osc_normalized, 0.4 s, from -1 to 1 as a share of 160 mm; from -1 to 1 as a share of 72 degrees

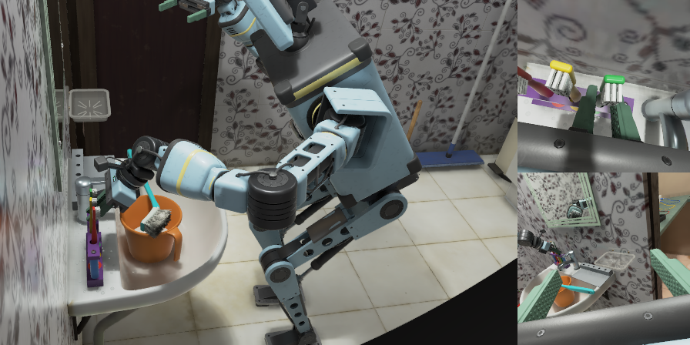R 413 -411 328, 75 66 -7, 66 -75 -2, 110. L 662 284 121, 64 3 -77, 4 -100 -1, 18. Base. Camera 608 1328 1027, -24 -77 -59, -97 21 12

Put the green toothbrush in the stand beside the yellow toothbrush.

[0.000, 0.000, 0.000, 0.000, 0.000, 0.000, -1.00, -0.058, -0.006, 0.027, 0.000, 0.000, 0.000, 0.67, 0.000, 0.000, 0.000]
